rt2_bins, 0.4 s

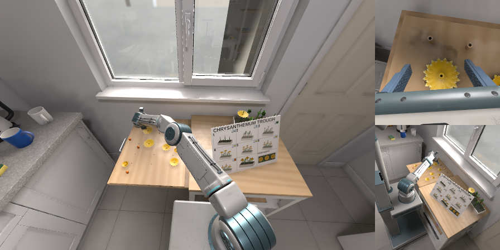R 703 509 28, 55 15 -82, 27 -96 0, 98. Base. Head 3 46. Camera 4 154 768, 70 3 -72, 5 -100 0

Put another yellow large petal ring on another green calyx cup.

0 124 123 124 128 128 128 28 128 128 128 128 128
